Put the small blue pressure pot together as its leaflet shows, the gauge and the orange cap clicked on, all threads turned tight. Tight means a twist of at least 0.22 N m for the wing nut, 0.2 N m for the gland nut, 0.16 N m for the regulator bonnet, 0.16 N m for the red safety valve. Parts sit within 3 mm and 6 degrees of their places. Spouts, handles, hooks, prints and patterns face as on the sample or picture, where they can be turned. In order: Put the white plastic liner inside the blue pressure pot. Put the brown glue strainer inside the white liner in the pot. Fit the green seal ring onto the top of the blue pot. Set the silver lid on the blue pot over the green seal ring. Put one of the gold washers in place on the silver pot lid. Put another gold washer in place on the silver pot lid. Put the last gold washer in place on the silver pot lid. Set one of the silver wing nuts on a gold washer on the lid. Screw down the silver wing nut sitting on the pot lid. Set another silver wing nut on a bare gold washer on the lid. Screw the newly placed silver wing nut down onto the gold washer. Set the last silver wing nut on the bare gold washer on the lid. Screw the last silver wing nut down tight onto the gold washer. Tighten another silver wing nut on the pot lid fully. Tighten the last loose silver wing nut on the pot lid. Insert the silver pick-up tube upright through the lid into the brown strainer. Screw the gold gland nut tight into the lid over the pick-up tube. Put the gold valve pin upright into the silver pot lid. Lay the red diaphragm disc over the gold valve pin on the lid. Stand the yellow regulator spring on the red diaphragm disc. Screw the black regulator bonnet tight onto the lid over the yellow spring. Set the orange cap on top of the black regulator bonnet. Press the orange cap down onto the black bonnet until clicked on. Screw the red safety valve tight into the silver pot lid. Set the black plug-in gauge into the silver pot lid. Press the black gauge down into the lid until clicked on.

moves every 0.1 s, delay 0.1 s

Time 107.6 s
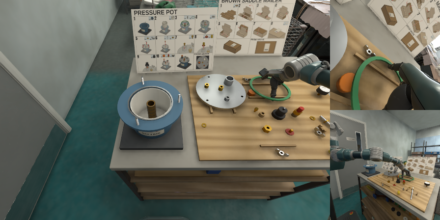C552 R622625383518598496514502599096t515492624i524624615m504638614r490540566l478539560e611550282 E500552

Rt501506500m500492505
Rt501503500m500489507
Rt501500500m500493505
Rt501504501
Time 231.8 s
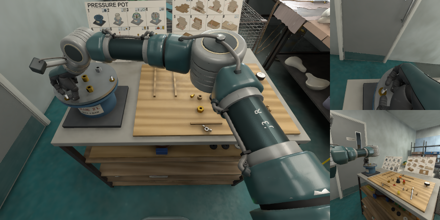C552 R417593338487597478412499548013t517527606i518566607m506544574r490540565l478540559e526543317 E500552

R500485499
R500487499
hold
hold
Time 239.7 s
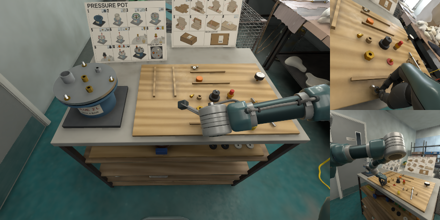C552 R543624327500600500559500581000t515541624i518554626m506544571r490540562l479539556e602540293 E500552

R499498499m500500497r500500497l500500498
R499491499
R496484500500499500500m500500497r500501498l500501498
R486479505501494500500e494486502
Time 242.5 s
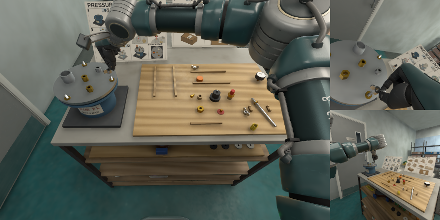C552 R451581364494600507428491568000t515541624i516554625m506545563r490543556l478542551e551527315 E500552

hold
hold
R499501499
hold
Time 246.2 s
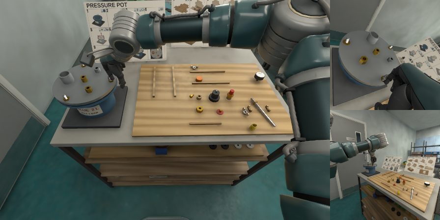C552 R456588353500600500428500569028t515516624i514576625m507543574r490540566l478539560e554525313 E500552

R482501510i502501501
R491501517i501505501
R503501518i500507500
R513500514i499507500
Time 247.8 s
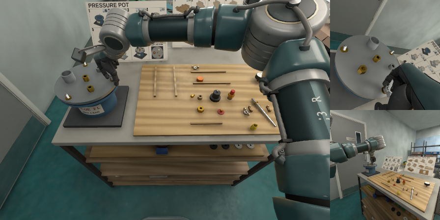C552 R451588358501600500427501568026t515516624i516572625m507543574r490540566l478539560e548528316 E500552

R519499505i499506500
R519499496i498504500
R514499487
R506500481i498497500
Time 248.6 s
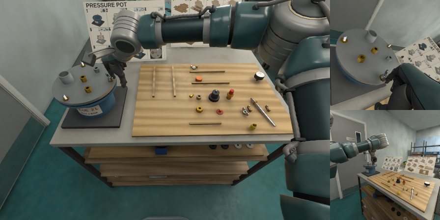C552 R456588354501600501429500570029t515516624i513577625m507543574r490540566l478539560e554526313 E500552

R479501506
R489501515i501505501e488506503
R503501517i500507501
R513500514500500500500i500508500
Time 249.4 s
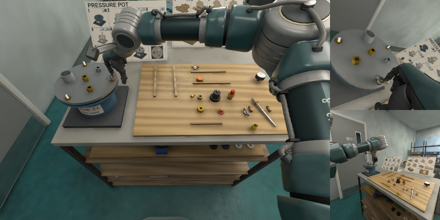C552 R458588358500600500427500569033t515516624i515584626m507543574r490540566l478539560e555528314 E500552

R495500480i499494500
R486500482i501491500e490494500
R479500489i502491500
R473500494i503492499
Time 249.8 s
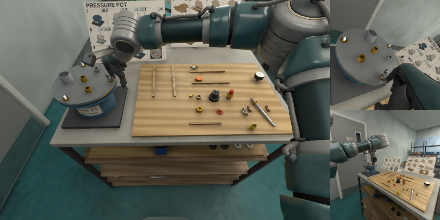C552 R457588354501600500429500570030t515516624i513579625m507543574r490540566l478539560e553526313 E500552

R476501502
R487502513i502504501
R502502517i501508502
R511501515i500509501
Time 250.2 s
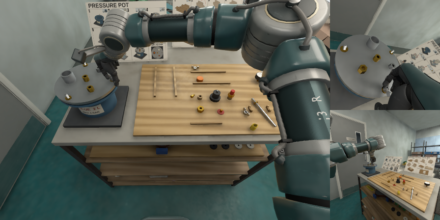C552 R451588358501600500427501569026t515516624i517570625m507543574r490540566l478539560e548527316 E500552

R511500509i499508500
R505500503i498505500
hold
hold
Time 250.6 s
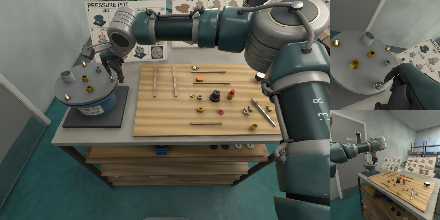C552 R454589361500600499427501568031t515516624i516581625m507543574r490540566l478539560e550529316 E500552

R499494499i498499500
R500487499i498498500
R500481499i499497500e498489497
R499478498i500496500e498489497
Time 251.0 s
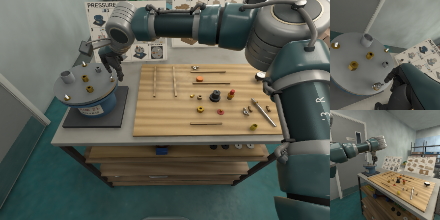C552 R454585361501600500427501569031t515516624i514580625m507543574r490540566l478539560e550528315 E500552

R498481498
R498488499i501499500
R499495499
hold
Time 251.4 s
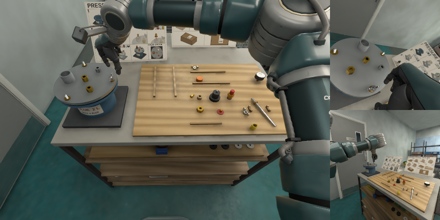C552 R454578361501600500427501569029t515516624i515577625m507543574r490540566l478539560e550524314 E500552

hold
hold
B502503500
B509512501
B518525503
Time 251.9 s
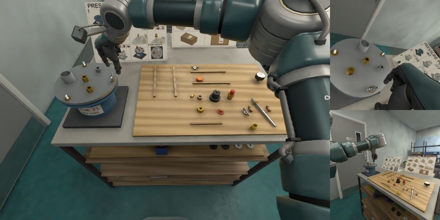C552 R454578361500600500427500569029t515516624i515577625m507543574r490540566l478539560e550524314 E500552

B527537505
R495502501 B531544506
B532545505
B529541504
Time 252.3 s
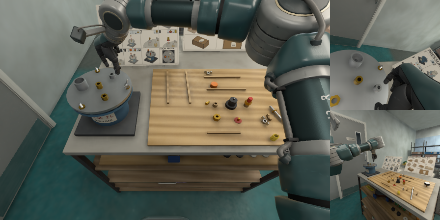C552 R453579361501600499427501569029t515516624i515577625m507543574r490540566l478539560e550524314 E500552

B523532503
B514520502
hold
hold
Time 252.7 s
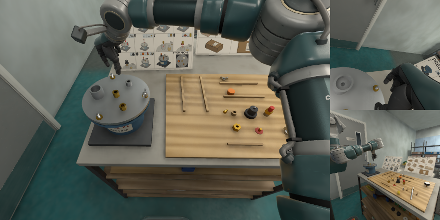C552 R454579360501600499427501569029t515516624i515577625m507543574r490540566l478539560e552524313 E500552

hold
hold
hold
hold
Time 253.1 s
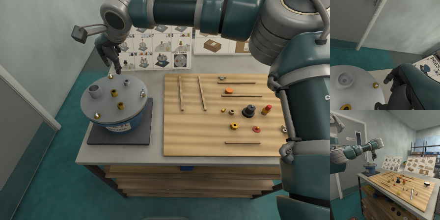C552 R454578361501600500427501569029t515516624i515577625m507543574r490540566l478539560e550524314 E500552

hold
hold
hold
hold
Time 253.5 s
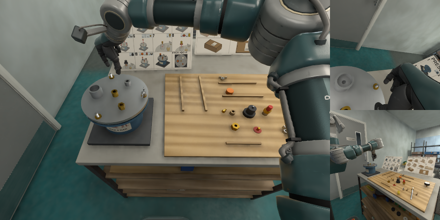C552 R454578361501600500427501569029t515516624i515577625m507543574r490540566l478539560e550524314 E500552

R499492499t500503500i500497500
R502484498500501500500t500508500i500491500
R515487494500506500500t500511500i500488500
R531495491500512500500t500511500i500488500
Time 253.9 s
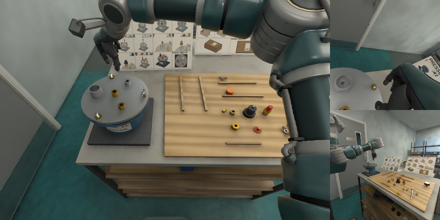C552 R455574360500600500428501570022t515521624i515572626m507543574r490540566l478539560e550523313 E500552

R542503489500516500500t500509500i500494500e533487489
R546509488500518500500t500502500i500496500e535489487
R547512487500518500500t500503500e535492486
R547513487499518499500t501506498i502490497m500500499r500500499l501500499e533495486
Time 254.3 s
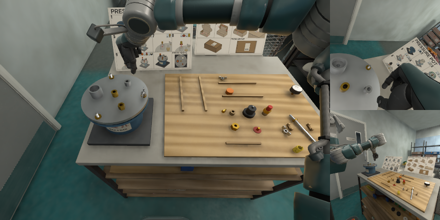C552 R473577356500600500447500585009t515530624i515563626m507543574r490540566l478539560e564518309 E500552

R547512487499519499500t500501500i500499500m500500501r500500501l501500500e531496485
R547512488500519499500r500500501
R547512488500518499500t500498501i499505501r500500501
R547512487500518500500
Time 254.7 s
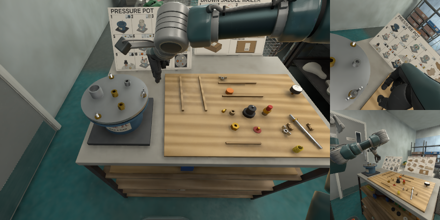C552 R495582352500600500473500596006t515531624i516561625m507543575r490540566l479539560e578516302 E500552

R547512487500519500500e528503482
R547512487499519499500e526503482
R546512487499518499500e526506482
R546512488500518499500e527509481
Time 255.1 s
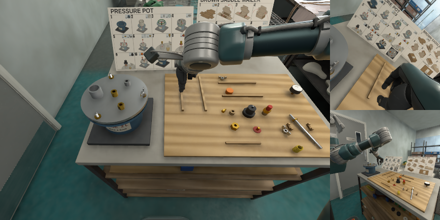C552 R518588346500600500505500600006t515531624i515562625m507543575r490540566l479539560e594518292 E500552

R547512488500518499500e526510479
R547512488499518499500e526511478
R547512488499519500500e525513477
R547512487500519500500e524513475
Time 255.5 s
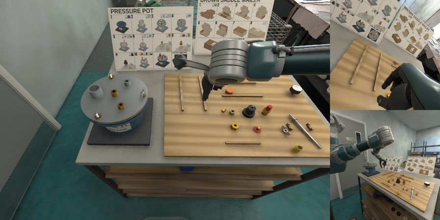C552 R537592342500600499528500596006t515531624i515562625m507543575r490540566l479539560e602522285 E500552

R547512487500518499500
R547512488500518499500e523522474
R547512488500519499500e523527473
R547512487500519499500e520524472
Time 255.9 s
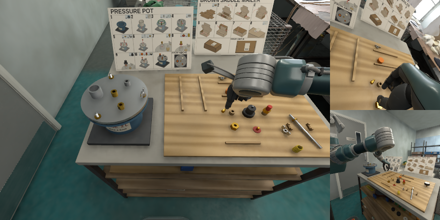C552 R558598337500600500554500584006t515531624i515562625m507543575r490540566l479539560e613529274 E500552

R547512487500518499500e518524470
R547512488500518499500e516523469
R548512488500519500500
R547511488500519500500
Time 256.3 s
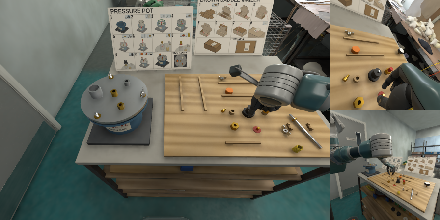C552 R579603332500600500575500566006t515531624i515562625m507543575r490540566l479539560e621539261 E500552

R547511487500519499500
R547512488500518499500
R547512488499518499500
R546512488500518499500
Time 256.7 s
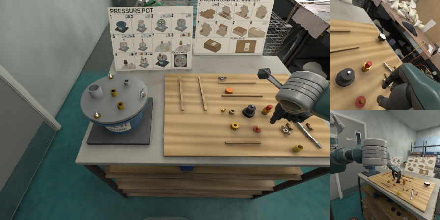C552 R603609327500600499592500539006t515531624i515562625m507543575r490540566l479539560e625547248 E500552

R541513489500516499500
R533514491500513500500
R518514495500507500500
R505513498500503499500
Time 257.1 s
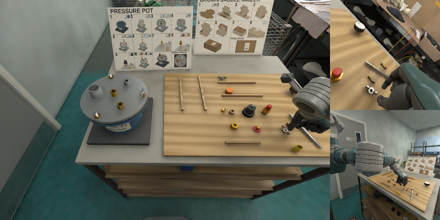C552 R617614324500600499598500521006t515531624i515562625m507543575r490540566l479539560e625550243 E500552

R499507499
R498502499
hold
hold
R499506500501499500500
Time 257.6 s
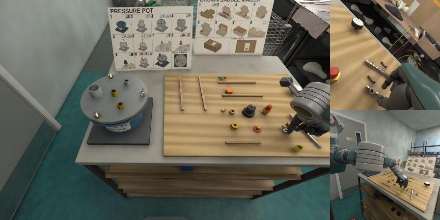C552 R617617324501600499598499520006t515531624i515562625m507543575r490540566l479539560e625550243 E500552

R498512501
R498514501500499500500
R498511501500499501500
R499506500
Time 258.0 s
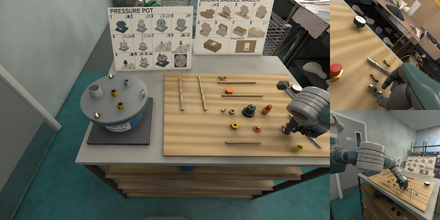C552 R617622324501600500598500522006t515531624i515562625m507543575r490540566l479539560e625550245 E500552

hold
hold
hold
Rt500505500i501496500
hold
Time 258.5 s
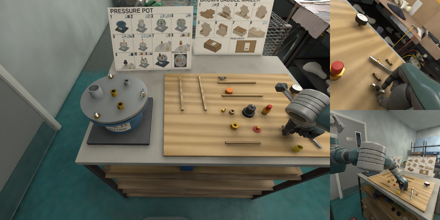C552 R617623325500600500598500522006t515531624i516562625m507543575r490540566l479539560e625550245 E500552

Rt500505500i500496500
Rt500504500i500496500
Rt500504500i500496500
Rt499504500i500496500
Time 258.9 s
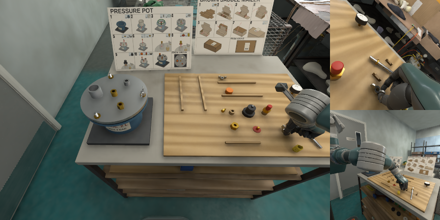C552 R617623325500600500598500522000t515537624i516557625m507543575r490540566l479539560e625550245 E500552

Rt499504500i500495500
Rt500503499i500497499m500500499r500500499
Rt501508497i501492497m500500497r500500497l500500498
Rt502513495i502487494l500500497
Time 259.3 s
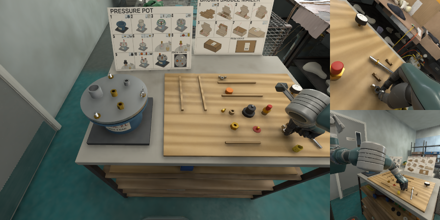C552 R617623325500600500598500522000t515539625i516555626m507543574r490540566l479539560e625550245 E500552

Rm500500497r500500497l501500497
Rt502514495i503486495m500500497r500500497l501501497
Rm500500497r500500497
Rm500500497r500500497l500500498
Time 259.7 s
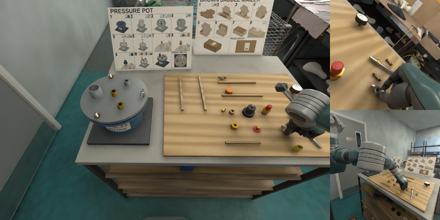C552 R617623325500600500598500522000t515540624i518554626m507544570r490540562l479540555e625550245 E500552

Ri501486494m500500497r500500497l500500498
R499495499
R498487500m500500497r500501497l500501498
R490481502501496499500
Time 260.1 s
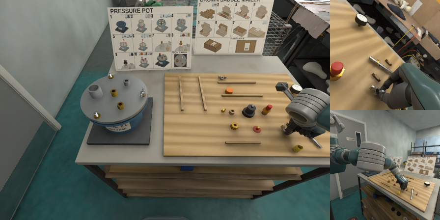C552 R617621325500600500598500522000t515540624i516554625m507544566r490540559l479540553e625550244 E500552

R476479506501491499500t503514495m500500497l500501498
R462481509501487500500
R453484512500483500500m500501498r499501499l500501499
R450487512500482499500
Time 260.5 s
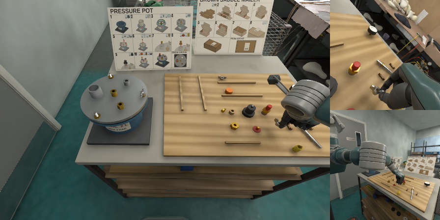C552 R605614328500600501593500536000t515540624i516554625m507544564r490541557l478541551e625549247 E500552

R449487512501482499500e495488523
R449487512501481500500i502487495r500502499e493487525
R449486513501481500500e491488527
R449487512501482500500e490490528
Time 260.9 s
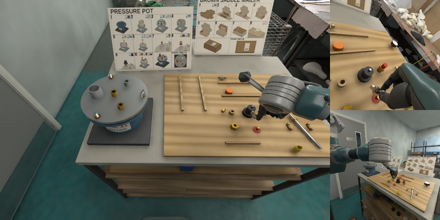C552 R583609333501600502579498561000t515540624i516554625m507545563r490543556l478542551e622545258 E500552

R450487513501482500500e488489528
R449488512500481500500e487487528
R449487512501481500500e484487528
R449486513501482500500
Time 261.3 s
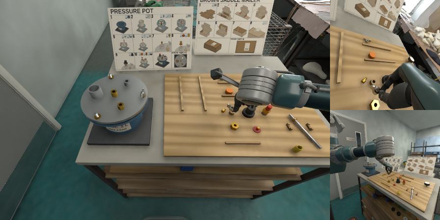C552 R562604339501600503559497580000t515540624i516554625m507545563r490543556l478542551e616539271 E500552

R450487513501482500500
R450487512501481500500
R450487512501481500500e478488525
R450487512501482500500e475488525
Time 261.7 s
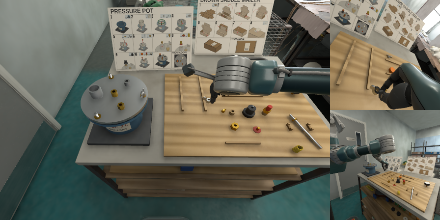C552 R540598344501600504535496594000t515540624i516554625m507545563r490543556l478542551e608534284 E500552

R449486513501482500500e474490524
R450487513501482500500e475492522
R450487512501482500500e473492521
R450487512501481500500e473493519
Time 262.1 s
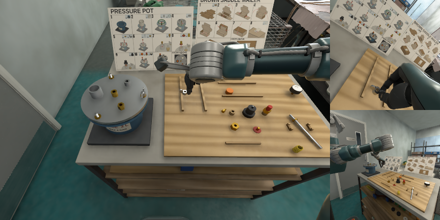C552 R516592351500600505505495600000t515540624i516554625m507545563r490543556l478542551e593528297 E500552

R450486512501481500500e473495518
R450486512501482500500e473496517
R450487513501482500500t504514495e470497517
R449488513502481500500e469498516
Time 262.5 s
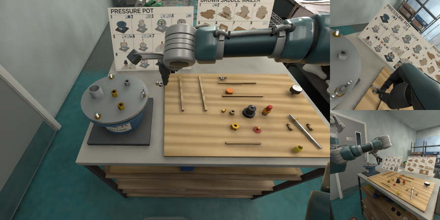C552 R496587356499600505480495598000t515540624i516554625m507545563r490543556l478542551e583526303 E500552

R449487512502481500500e467499515
R450487512501482500500e467501514
R451487512501482500500e466503513
R451487513501482500500e464505512
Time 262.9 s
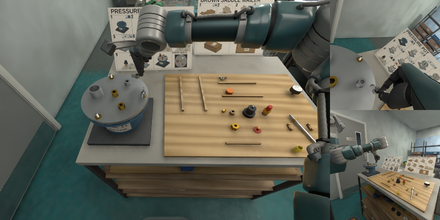C552 R472582362498600506450494587000t516540624i516554625m507545563r490543556l478542551e565525311 E500552

R450487513501482500500e462507511
R454492511501483500500e463510510
R461501509502486500500e468513508
R474509506501490500500e479514505
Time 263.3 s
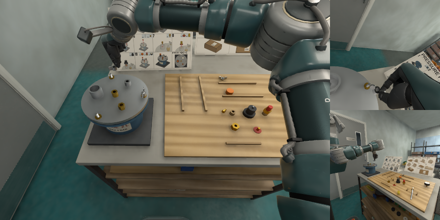C552 R453579367497600506430494572000t516540624i516554625m507545563r490543556l478542551e549529315 E500552

R488512502
R498510500
hold
hold
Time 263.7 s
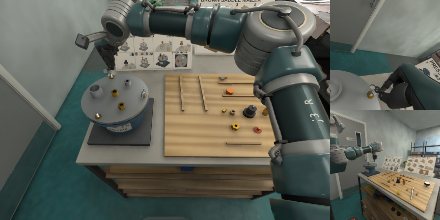C552 R450583368497600506428494569000t516540624i516554625m507545563r490543556l478542551e547531316 E500552

hold
hold
R500504498
R501507497
R501508498
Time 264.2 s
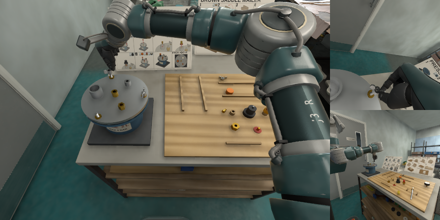C552 R450584368497600506428493569000t516540624i516554625m507545563r490543556l478542551e547532316 E500552

R500507499
R499506499
R499505498
R499503498
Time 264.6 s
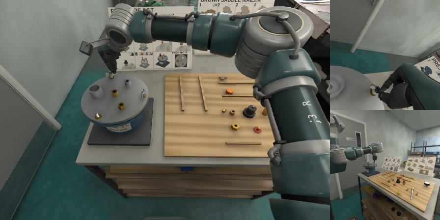C552 R450587368497600506428493569000t516540624i516554625m507545563r490543556l478542551e547534317 E500552

hold
hold
R499502499497500498500t502507498i501493498
R500503499495500496500t500501500i500500501
R500502498494500495500t500499500i500501500
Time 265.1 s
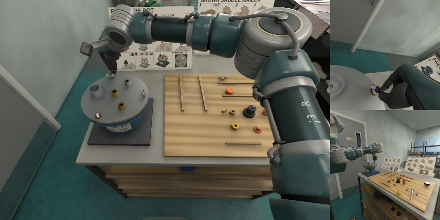C552 R450587368498600504428496569000t515540624i516555626m507545563r490543556l478542551e546534317 E500552

R501502498495500495500t500498500i500501499
R501500498496500496500t500497500i500500499
R502499496496500497500t500496500i500502499
R502499496497500497500t500491500i499510498m500499504r500498504l501498502
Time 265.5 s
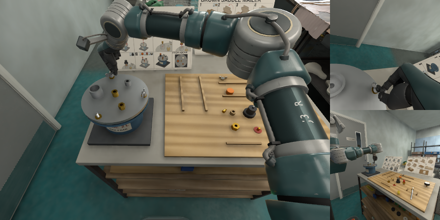C552 R451587367505600496428506569000t515538624i516556627m507545563r490543556l478542551e543534317 E500552

R502499496498500497500t500486500i499520497m500498507r500499503l501497503
R502499496498500498500t500483500i499528494m500499508r500498507l500498505
R501498497498500498500t500482500i500524497r500500504l500499504
R502498498498500498500t500482500i500514501m499501504r500500504
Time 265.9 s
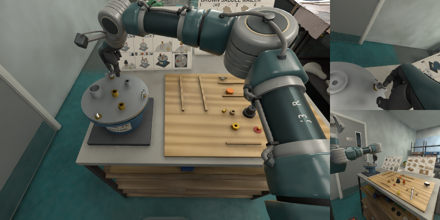C552 R452587366508599493428510569018t515525624i515574624m507543569r490541560l479539554e542534317 E500552

R501498497498500498500t500482500i500509503r500500502l501500502
R501499497498500498500t500482500i500511502m500500502r500500502
R501499497498500498500t500486500i500510501r500500502l501500502
R501498498m500500501l500500502
